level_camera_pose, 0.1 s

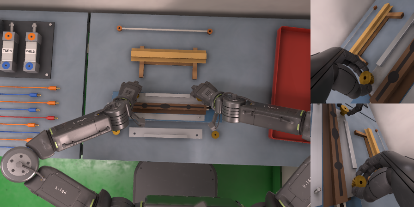R 154 1170 148, 1 100 -1, -73 2 68, 20, tips 13 23 104, 20 54 105, 5 57 105, -8 35 48, -18 35 43. L -76 1169 157, 0 100 -1, -32 -1 -95, 21, tips 11 -22 104, 21 -56 106, 5 -57 105, -9 -35 48, -18 -35 43. Base. Camera 1240, 0 99 11, 100 0 0
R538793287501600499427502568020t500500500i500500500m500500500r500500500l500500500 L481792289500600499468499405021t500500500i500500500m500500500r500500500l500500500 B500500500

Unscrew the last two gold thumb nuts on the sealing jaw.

R539792288501600500406500534005t501520493i498488496m500489496r499501499l500499500 L481792290500600500510500400006t503486496i498510497m500507498r500499499
